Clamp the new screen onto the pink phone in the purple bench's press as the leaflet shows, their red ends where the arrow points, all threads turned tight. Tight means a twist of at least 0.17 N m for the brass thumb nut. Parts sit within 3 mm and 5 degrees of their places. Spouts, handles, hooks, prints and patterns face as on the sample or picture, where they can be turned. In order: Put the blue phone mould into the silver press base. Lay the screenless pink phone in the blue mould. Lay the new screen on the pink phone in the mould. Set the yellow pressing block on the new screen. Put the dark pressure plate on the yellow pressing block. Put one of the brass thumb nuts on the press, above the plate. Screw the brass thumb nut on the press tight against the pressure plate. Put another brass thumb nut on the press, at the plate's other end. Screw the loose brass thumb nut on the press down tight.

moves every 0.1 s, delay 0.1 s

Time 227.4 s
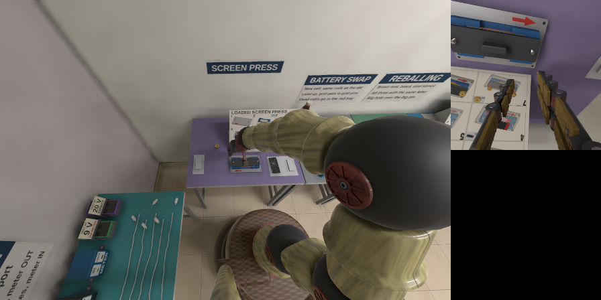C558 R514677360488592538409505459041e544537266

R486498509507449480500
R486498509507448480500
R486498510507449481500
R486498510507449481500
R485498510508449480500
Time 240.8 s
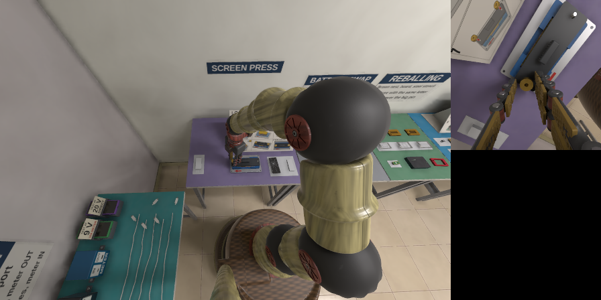C558 R514685350500600500570500428032e538539283

R501499499500553500500
R501498499501558500500
R501498499501559500500
R500498499500559500496
R500498499500559500500
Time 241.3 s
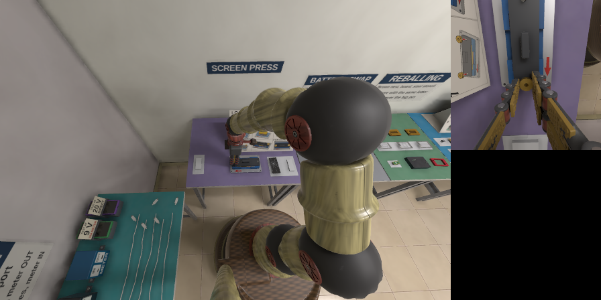C558 R514685350500600500493501400022e538539282

R500498499500558500500
R500498499500558500500
R500498499500558500500
R500498499501559500500
R500498499501559500500
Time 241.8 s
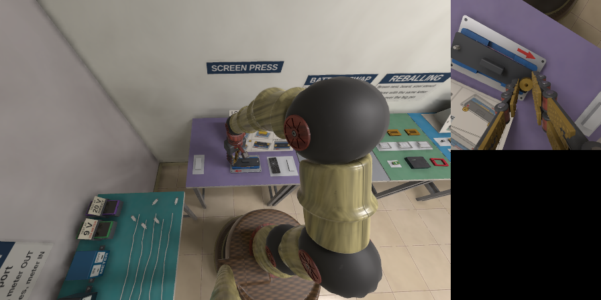C558 R514685350501600500406500465022e538539283

R500498500501558500500
R500498500500558501500
R500498500501558501500
R499498500501559500500
R499498500501559500500
